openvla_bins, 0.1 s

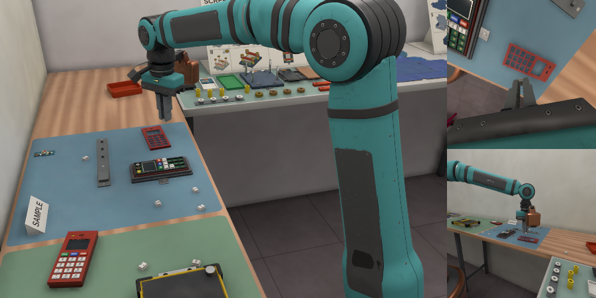R -159 -92 1137, 0 87 49, -84 -27 46, 8. Camera 1372, 0 -87 -49

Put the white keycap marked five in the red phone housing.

131 135 117 128 115 120 17
